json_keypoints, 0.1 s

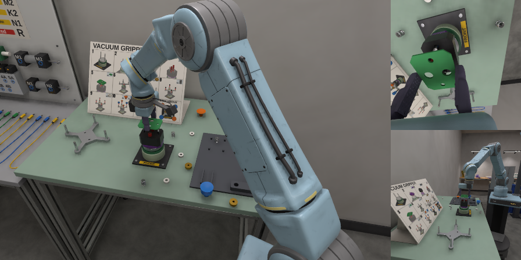R 572 -240 154, 0 -1 -100, -29 96 -1, 55. Base. Camera 149 261 651, 35 -70 -62, -89 -46 2
{"arm": {"points": [572.7, -237.8, 274.4, 583.3, -275.5, 154.9, 561.5, -203.6, 153.9]}, "base": [0.0, 0.0, 0.000]}

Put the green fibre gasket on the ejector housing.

{"arm": {"points": [572.4, -237.9, 269.4, 581.8, -271.2, 149.9, 562.9, -208.0, 149.0]}, "base": [-0.1, 0.0, 0.000]}
